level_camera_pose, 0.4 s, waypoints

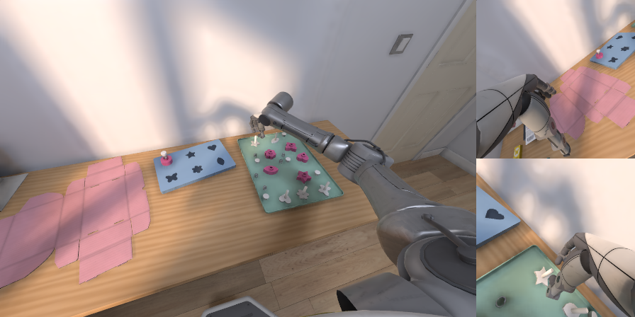R 93 529 710, 0 100 0, -51 0 86, 14, tips 16 30 122, 18 72 124, 7 47 80, -11 43 72. L -566 271 105, 0 100 0, 26 0 -97, 104, tips 9 10 133, 25 -112 135, 7 -113 135, -11 -113 131. Base. Head -15 44. Camera 596, 0 70 71, 100 0 0
R523632428500600500449500586014t500500500i500500500m500500500r500500500 L358568276500600500526500403104t500500500i500500500m500500500r500500500 B500500500 E500500

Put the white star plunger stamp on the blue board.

R523641428500600500449500586002t502508500i502492500m501500500
